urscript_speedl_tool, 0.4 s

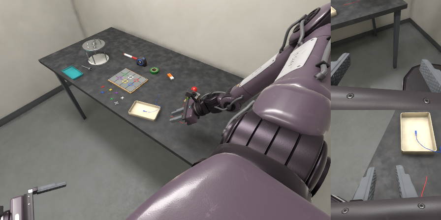R 40 605 476, -74 65 17, 22 0 97, 31. L -305 571 111, 76 48 44, 44 12 -89, 110. Camera 737, 0 76 65, 100 0 0

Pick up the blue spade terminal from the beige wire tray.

speedl(in_tool([0.073, 0.126, 0.189, -0.11, -0.10, 0.10]), a=5) # right
rq_move(205) # right
speedl(in_tool([0.000, 0.000, 0.000, 0.00, 0.00, 0.00]), a=5) # left
rq_move(0) # left
